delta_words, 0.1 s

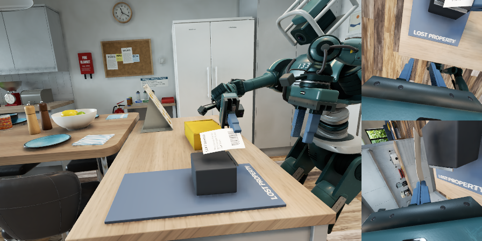R 152 173 571, 3 43 -90, -3 90 43, 0. L 301 175 502, -17 98 -1, -5 0 100, 40. Base. Camera 328, -1 23 97, 100 6 0

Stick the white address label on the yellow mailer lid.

R left 1 away 25 ccw 1 L right 0
